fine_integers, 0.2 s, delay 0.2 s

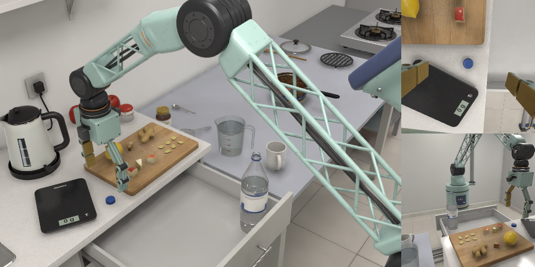R 940 76 1017, 1 0 -100, -99 12 -1, 162. Camera -21 761 1928, 53 -64 -55, -78 -63 -2
93956,7577,101707,-20793,23450,-15,16213

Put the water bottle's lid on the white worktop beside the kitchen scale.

93935,7585,105787,-20837,23501,-47,17555
